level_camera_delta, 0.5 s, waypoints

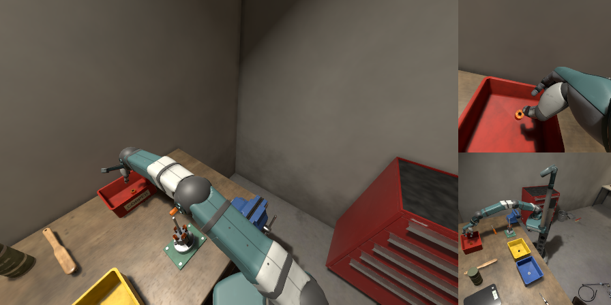R -505 573 500, -29 94 -15, -51 -2 86, 17, tips 15 24 124, 15 69 125, 7 44 74. Base. Camera 1597, 0 64 77, 100 0 0

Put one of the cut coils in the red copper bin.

R595448465502497492503t500498500i500503500m500500501 B500500500
